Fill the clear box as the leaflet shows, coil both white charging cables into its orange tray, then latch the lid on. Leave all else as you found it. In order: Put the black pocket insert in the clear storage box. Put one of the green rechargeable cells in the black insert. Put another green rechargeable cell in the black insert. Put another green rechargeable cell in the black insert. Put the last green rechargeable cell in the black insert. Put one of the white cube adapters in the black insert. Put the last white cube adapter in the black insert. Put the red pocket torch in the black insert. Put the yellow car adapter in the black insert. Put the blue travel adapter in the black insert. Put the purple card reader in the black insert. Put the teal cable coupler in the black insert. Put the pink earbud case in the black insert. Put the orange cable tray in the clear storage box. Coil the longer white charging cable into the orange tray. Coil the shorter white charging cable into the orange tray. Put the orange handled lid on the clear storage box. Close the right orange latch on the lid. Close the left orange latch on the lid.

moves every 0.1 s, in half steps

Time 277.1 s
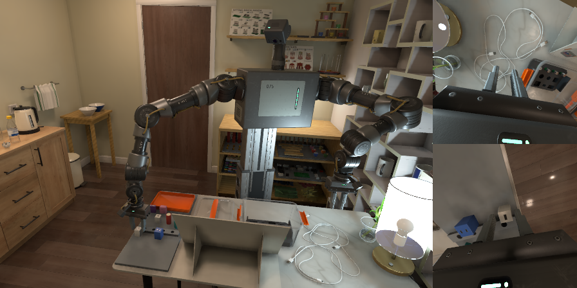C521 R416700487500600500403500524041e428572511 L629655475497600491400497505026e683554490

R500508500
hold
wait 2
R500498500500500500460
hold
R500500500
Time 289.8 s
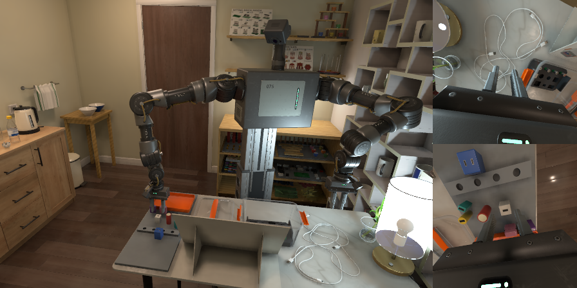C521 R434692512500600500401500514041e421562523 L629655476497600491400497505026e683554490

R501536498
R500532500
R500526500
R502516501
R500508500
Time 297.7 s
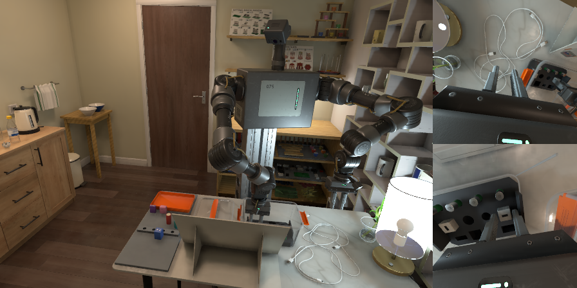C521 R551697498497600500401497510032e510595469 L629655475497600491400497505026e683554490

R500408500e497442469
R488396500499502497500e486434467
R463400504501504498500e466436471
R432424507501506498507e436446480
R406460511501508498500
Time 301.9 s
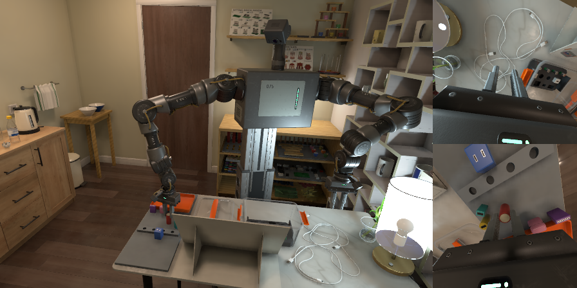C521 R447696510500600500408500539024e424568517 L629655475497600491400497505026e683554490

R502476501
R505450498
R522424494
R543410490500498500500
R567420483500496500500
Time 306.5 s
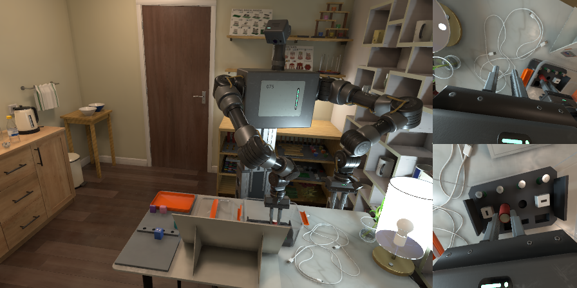C521 R574693498498598481401500510024e538593473 L629655475497600491400497505026e683554490

R500500500505500498500
R500502496513500498500
R499502493517500498500
R499502493519500499500
R499504493517500498500
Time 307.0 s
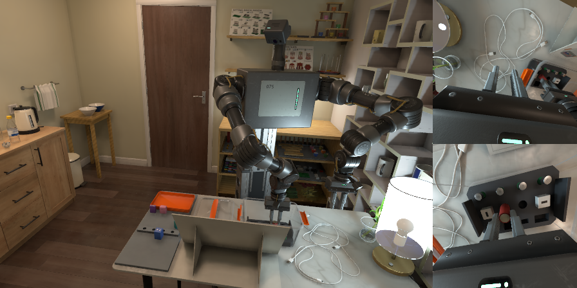C521 R574693497499600493401500510024e533592471 L629655475497600491400497505026e683554490

R500506496514500499500
R500508496510500499500
R499510497508500498500
R498512499
R500512500
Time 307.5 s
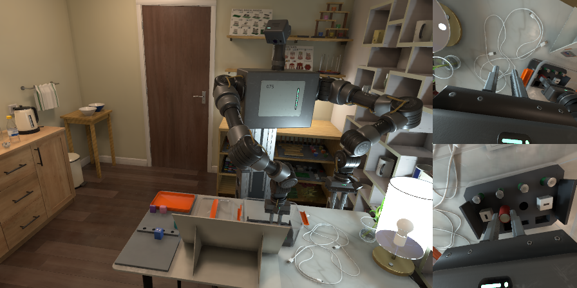C521 R574696496500600500401500510024e529592470 L629655475497600491400497505026e683554490

R500510500
R500510500
R500508500
hold
R500500500
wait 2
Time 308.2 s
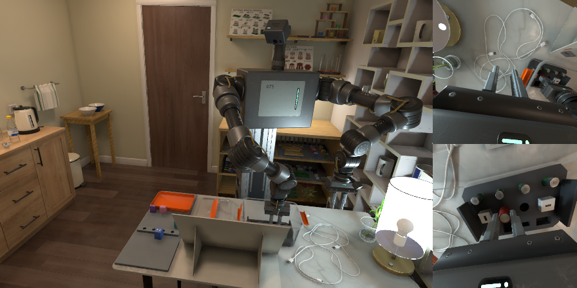C521 R574697496500600500401500510024e529593471 L629655475497600491400497505026e683554490

hold
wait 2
R500500500500500500510
R500500500500500500507
hold
hold
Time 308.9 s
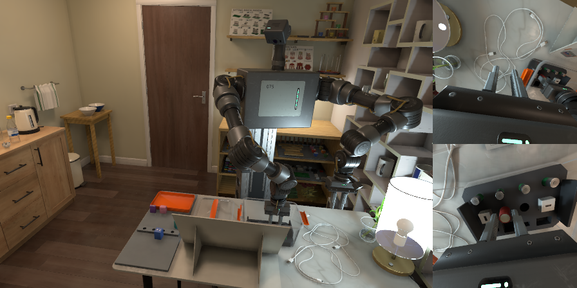C521 R574698496500600500401500510031e529593471 L629655475497600491400497505026e683554490

R499492502
R497468501
R493438501
R477414503500502500500
R458404509500504500503
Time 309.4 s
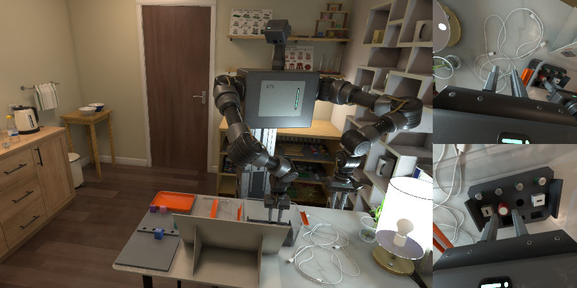C521 R572687496501600500401501511031e527587467 L629655475496600491400497505026e683554490

R429416515501506503500
R407436518501506503500e437458473
R389462522502508501500e418474483
R382482522500508500500
R379496523502510501500
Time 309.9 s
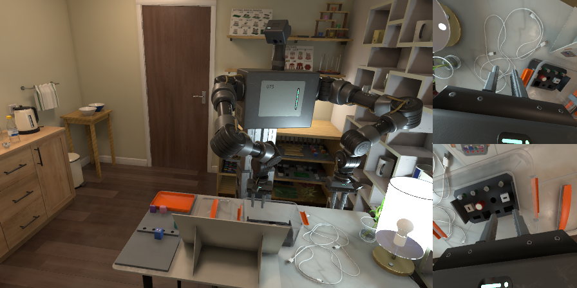C521 R549672501500600499401501517034e509579461 L629655476496600491400497505026e683554490

R381500524502510501500
R379504523502508501500
R382506521500508500500
R382508518500510500500e337506564
R379512514500510500500e324498587
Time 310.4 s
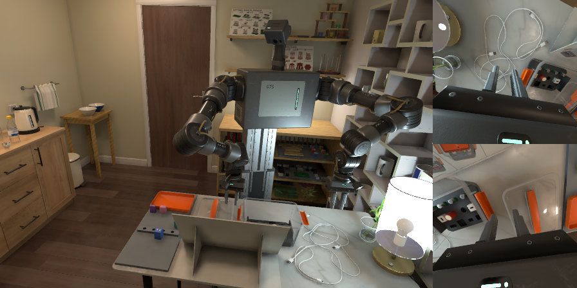C521 R519673506500600500403500525034e473580470 L629655475496600491400497505026e683554490

R380516513500508500500e329486603
R382520509500508500500
R381522506500510500500
R383524503500510500500
R384526501498508499500
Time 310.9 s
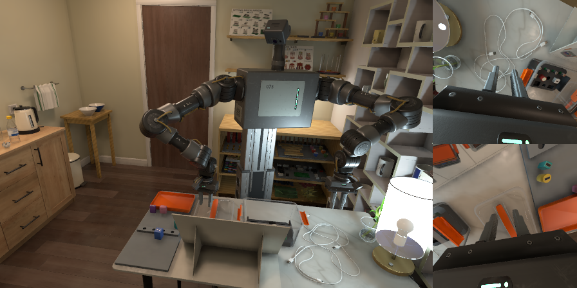C521 R489678508500600501405499533034e436573498 L629655476497600491400497505026e683554490

R384528498498508499500
R384530498498508499500
R395532498500508500500
R428538501
R463538500500502500500
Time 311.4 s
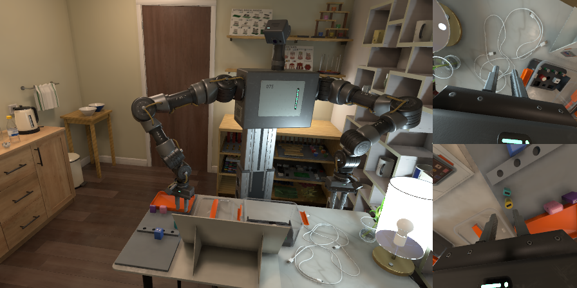C521 R462687508500600500408500539034e424566515 L629654476497600491400497505026e683554490

R488524500e505508491
R497510498
hold
hold
hold
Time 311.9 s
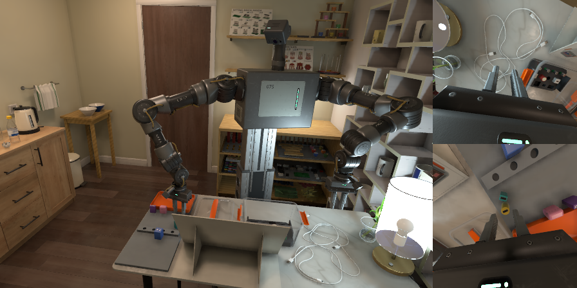C521 R461690508500600500408500539034e425567514 L629655475497600491400497505026e683554490

hold
R501514503
R501528503
R499536502
R500532500
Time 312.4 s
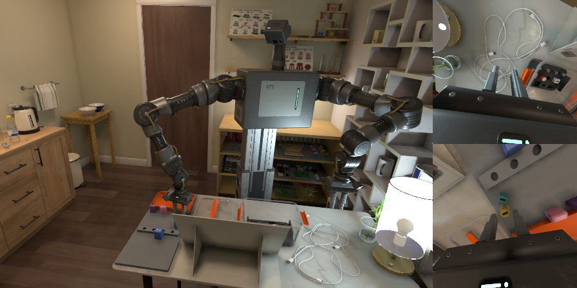C521 R461695508500600500408500539034e427571512 L629655475497600491400497505026e683554490

R500520500
R500510500
hold
hold
hold
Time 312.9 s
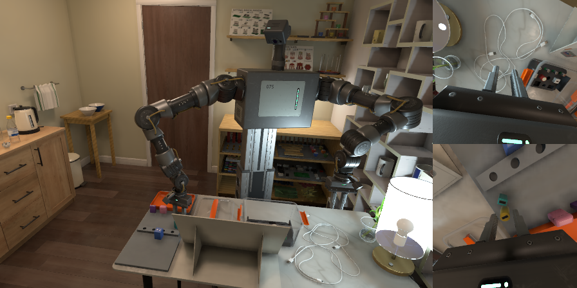C521 R461698508500600500408500539034e428573511 L629655476497600491400497505026e683554490

R500498500498500499466
hold
R500500500
hold
R503488499
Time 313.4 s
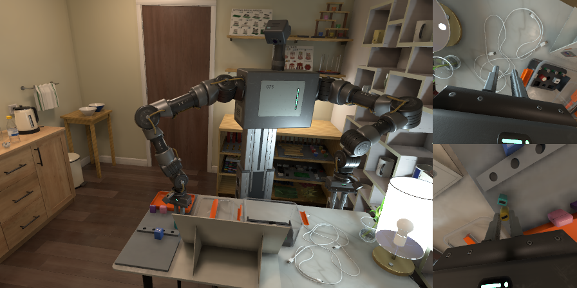C521 R460697508500600500408500539019e428573511 L629655476497600491400497505026e683554490

R503464499
R512436495
R527414492502498501500
R552410486502496501500
R574422480500494500500
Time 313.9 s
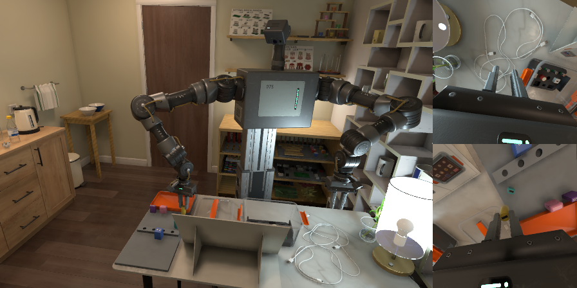C521 R468679506500600500407500537019e424564515 L629654476497600491400497505026e683554490

R590440471500492500500e533504438
R598456468502490501500
R604464467502490501500
R608468472502490501500
R609468474500492500500
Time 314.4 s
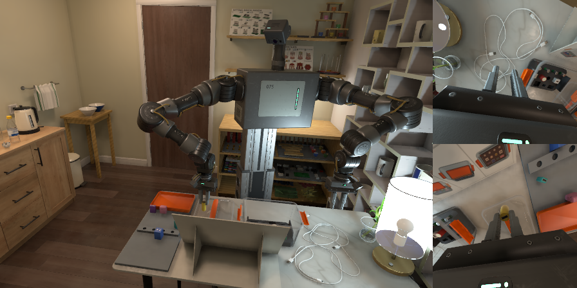C521 R493669499500600500404500529019e436568494 L629655475497600491400497505026e683554490

R610472480499492502500
R611476487499490502500e631514390
R613482491500490500500e641510401
R613484495500490500500
R615488501502490501500
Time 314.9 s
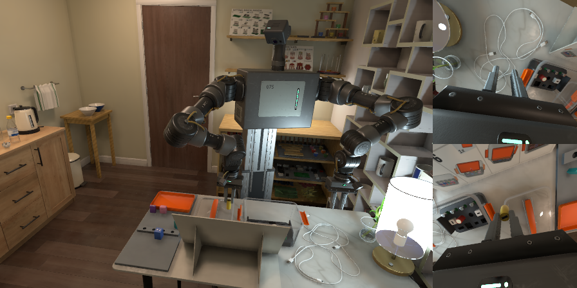C521 R521663496500600500402500521019e469572469 L629655475497600491400497505026e683554490

R613492507500492500500e650506447
R613498511500492500500e658492456
R612506513498490499500e658492472
R610516512497490501500
R602536512493492501500
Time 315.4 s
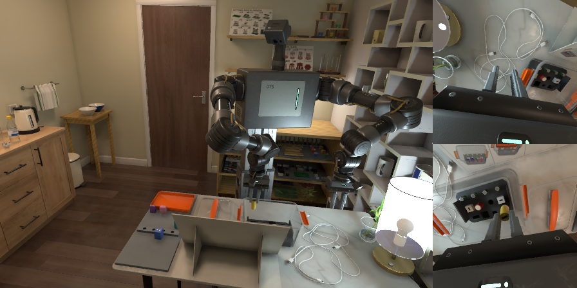C521 R550665498499600498401500514019e507572459 L629655475497600491400497505026e683554490

R586560510488494500500
R566582505484494500500
R543596501481496501500
R523592499479498500500
R506572497484500500500
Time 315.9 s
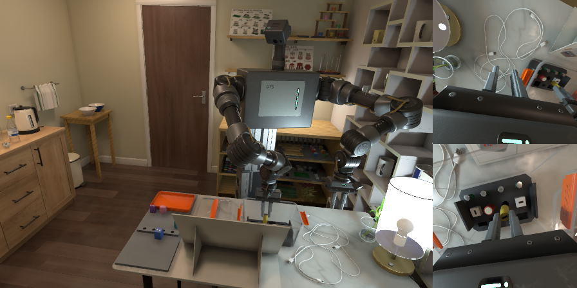C521 R563686499498599484401500510019e527589468 L629655475497600491400497505026e683554490

R499546497488500500500
R497524498
hold
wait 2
R500500500
R500504500
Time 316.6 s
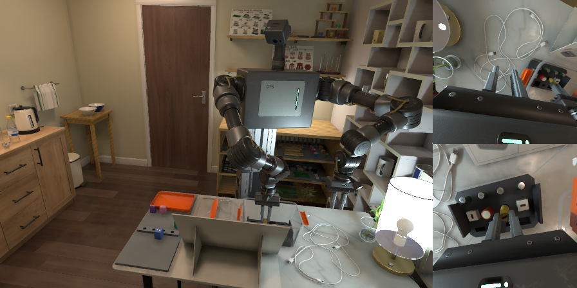C521 R563691499498598481401500510019e528594471 L629655475497600491400497505026e683554490

R500510500
R499512502
R501512503
R499512502
R499510502
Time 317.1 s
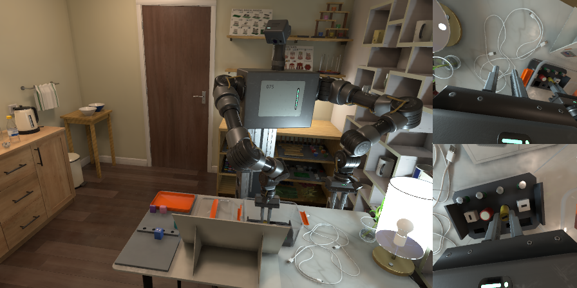C521 R563693499498598481401500510019e528596472 L629655475497600491400497505026e683554490

R501506503
R501502503
R501500503
R501500503503500499500
R500502500510500499500
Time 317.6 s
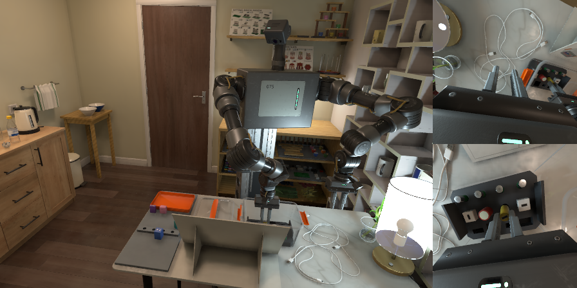C521 R563694500498598481401500510019e527596472 L629655476497600491400497505026e683554490

R498502496516500500500
R498502495519500499500
R499504493517500498500
R500506496515500497500
R500506496513500498500
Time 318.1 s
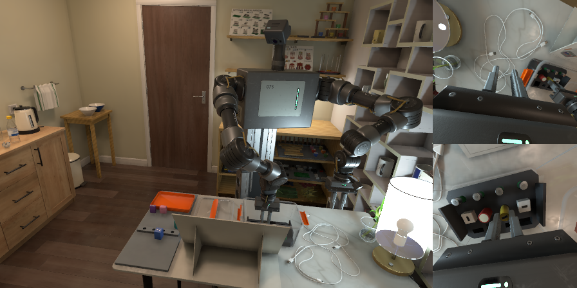C521 R563695498499600495401500510019e521594469 L629655475497600491400497505026e683554490

R499508497508500498500
R499510497505500498500
R500512500
R500510500
R502510501
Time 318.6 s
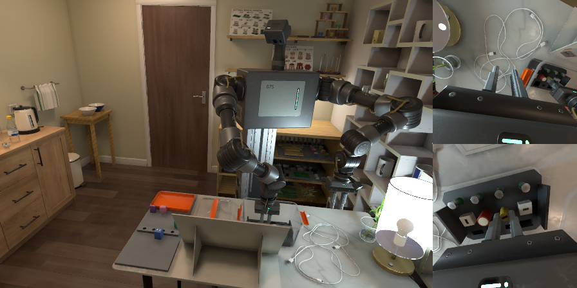C521 R563698498500600500401500510019e518595470 L629655475497600491400497505026e683554490

R500510500
hold
R500500500
hold
hold
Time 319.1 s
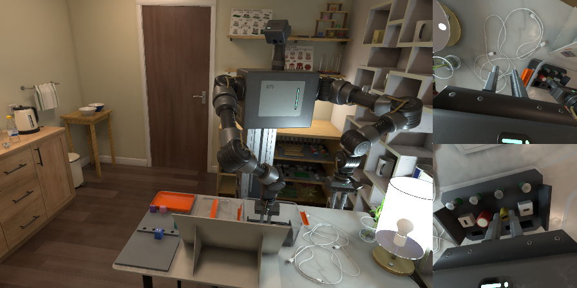C521 R563699498500600500401500510019e518595470 L629655475497600491400497505026e683554490

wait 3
R500500500500500500510
R500500500500500500506
hold
hold
R500496500
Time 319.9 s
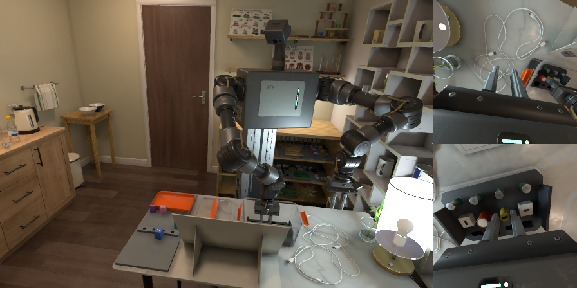C521 R563699498500600500401500510025e518595470 L629655475497600491400497505026e683554490

R500476500
R497450501
R484420500
R467404497500500500521
R441408494
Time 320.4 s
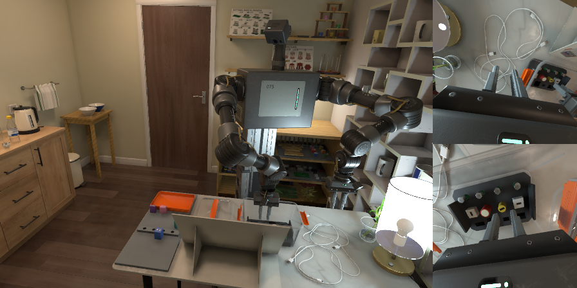C521 R560684497501600500401501510025e515587465 L629655475496600491400497505026e683554490

R417424492502502501500e432438473
R397448492
R386472490502502501500
R380490492499502502500
R380498492500504500500
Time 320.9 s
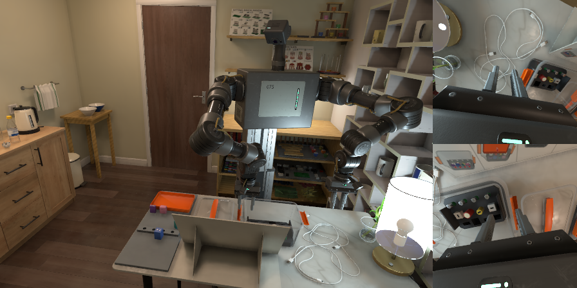C521 R535672495500600500401500512046e490576463 L629655475497600491400497505026e683554490

R381504490
R382506489e356476556
R382508489500502500500e367470565
R383510487500504500500e372472577
R383514487e375484595
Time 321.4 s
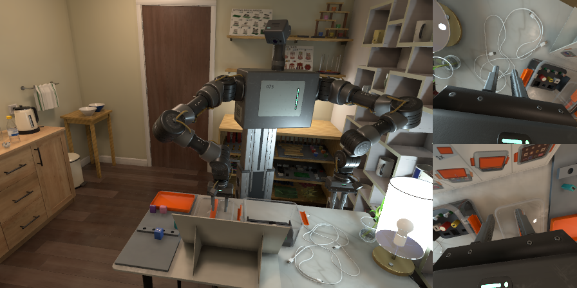C521 R505674492500600500401500514046e454570478 L629655475497600491400497505026e683554490

R383516487500502500500e389484598
R382518486500502500500
R385520483498504499500
R387520484
R385520483499502502500
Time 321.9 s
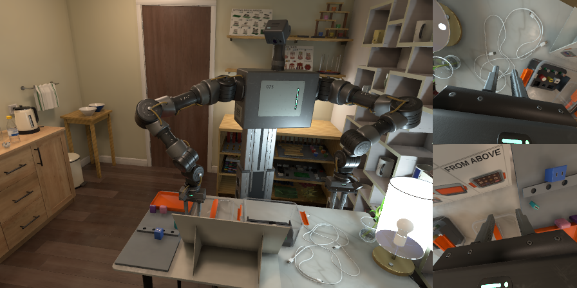C521 R475679489500600500401500517046e432565500 L629655476497600491400497505026e683554490

R387520484499502502500
R385522483
R385522483500502500500
R390524484500504500500
R420530487e499500502
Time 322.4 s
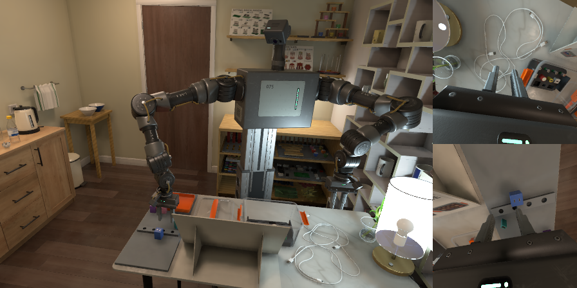C521 R446685485500600500402500519046e425562511 L629655476497600491400497505026e683554490

R456534493e508514491
R484526496
R496514500
hold
R499500502
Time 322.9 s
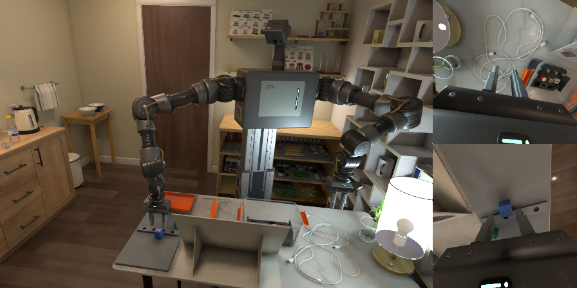C521 R440690484500600500402500519046e427565509 L629655475497600491400497505026e683554490

hold
hold
hold
R501518503500498500500
R501534503
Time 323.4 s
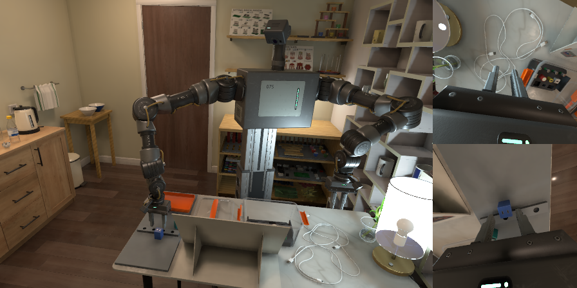C521 R440692484500600500402500519046e427565509 L629655476497600491400497505026e683554490

R501542503
R500536500
R501524498
R500512500
R500502500
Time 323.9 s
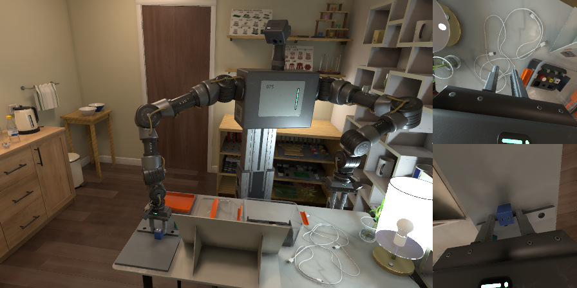C521 R440699484500600500402500519046e430571506 L629655475497600491400497505026e683554490

hold
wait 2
R500500500500498500460
R500500500500498500460
R502500501500500500460
R502500501500500500464
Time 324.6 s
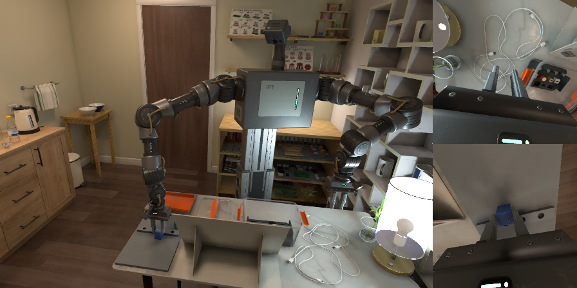C521 R440699484500600500402500518031e430571506 L629655475497600491400497505026e683554490

hold
hold
R500494500
R502474501
R506448501
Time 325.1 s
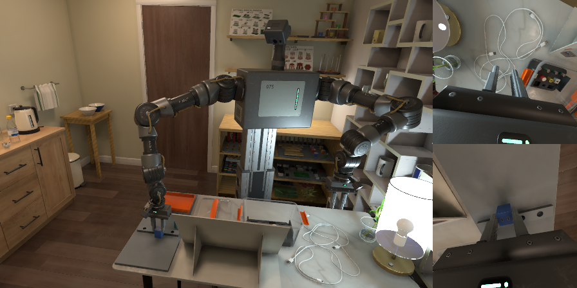C521 R440696484500600500402500518031e429570506 L629655475497600491400497505026e683554490

R526422503
R549408507
R576420511
R596438513501498498500
R608458516
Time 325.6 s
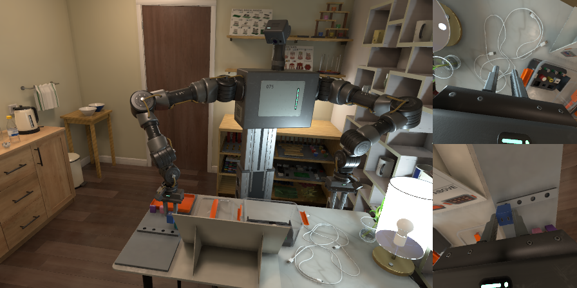C521 R457677487500600500401500517031e424560512 L629655476497600491400497505026e683554490

R612468513500498500500e523506456
R616474515500498500500
R613474516
R615474519503496499500
R615474517
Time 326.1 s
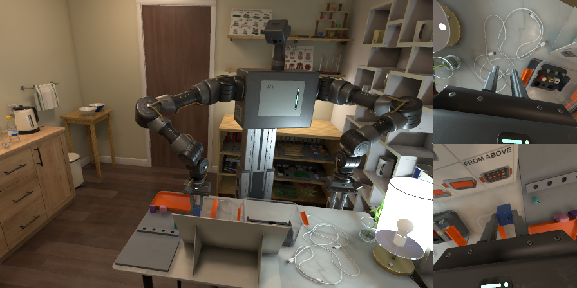C521 R486670490500600500401500515031e433564498 L629655476497600491400497505026e683554490

R615478517e586526406
R616480518500498500500e607526400
R615484519e625526401
R617484520500498500500
R616488522500498500500
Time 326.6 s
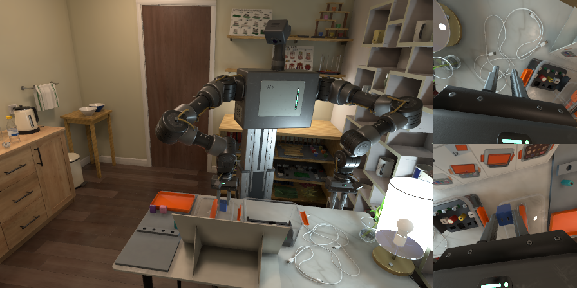C521 R515665495500600500401501513031e460571473 L629655475497600491400497505026e683554490

R615490524
R615492524502498501500
R618494523e673500454
R616498522500498500500e675486468
R615500524500498500500e662490486
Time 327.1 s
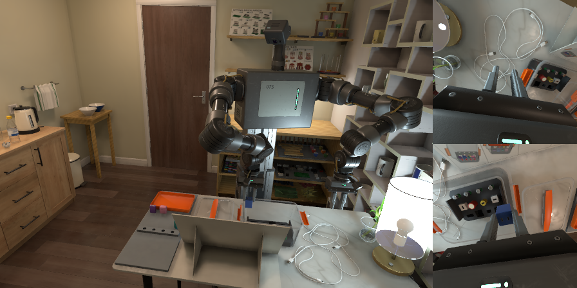C521 R545664500500600500401500511031e502573460 L629655475497600491400497505026e683554490

R613508523501496498500
R612520525
R602544523504498493500
R589566521506498490500
R565588516510500487500
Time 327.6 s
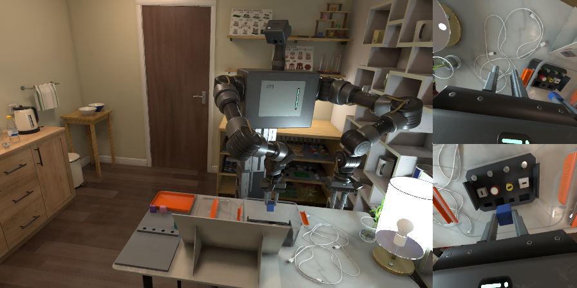C521 R571674506504600504400503509031e526581464 L629655476497600491400497505026e683554490

R542598510511500485500
R520588505510500487500
R506566501506500490500
R500534500502502492500
R497514501
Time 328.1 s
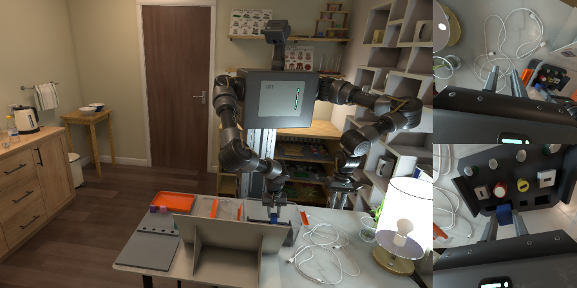C521 R575691507512599510401511511031e520595470 L629655475497600491400497505026e683554490

hold
R500500500
hold
hold
R500502500
R500506500
